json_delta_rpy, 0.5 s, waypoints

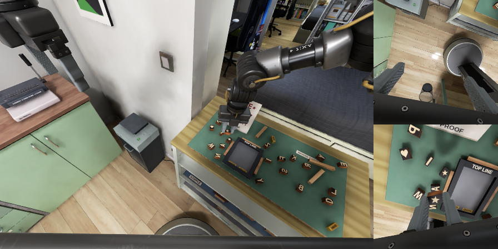R 516 -172 127, 0 0 -100, -11 -99 0, 25. L 410 271 449, 0 0 -100, -52 -86 0, 110. Camera 127 1 629, 64 1 -77, 1 -100 0

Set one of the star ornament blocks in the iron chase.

{"right": {"position": {"x": -15.2, "y": -46.5, "z": -3.6}, "rotation": {"roll": 0.0, "pitch": 0.0, "yaw": 19.0}, "grip": 0.13}, "left": {"position": {"x": 0.2, "y": -0.4, "z": 0.1}}}
